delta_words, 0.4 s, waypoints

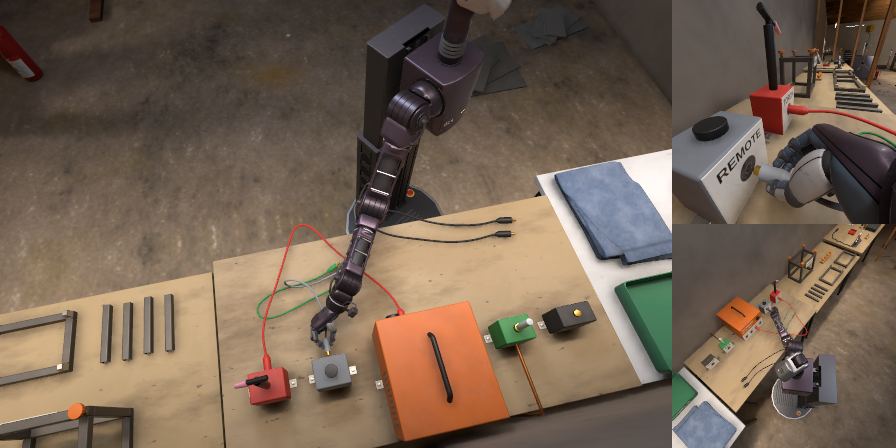R -69 1217 204, 14 74 -65, -98 0 -21, 13, tips 14 26 105, 20 51 105, 6 51 106, -8 35 48, -18 34 43. Base. Camera 2123, -3 90 44, 100 3 0

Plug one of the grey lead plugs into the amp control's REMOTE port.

R right 3 up 1 near 12 tipaway 0 close 13t501516495i499492497m499491496r500500500l500500500
